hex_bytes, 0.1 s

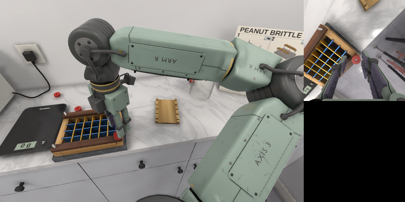R -103 344 264, 0 100 0, 79 0 -61, 39. Base. Head 9 43. Camera 450, 0 68 73, 100 0 0

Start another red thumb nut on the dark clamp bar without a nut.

9117977EE802800736ADC800800800800800
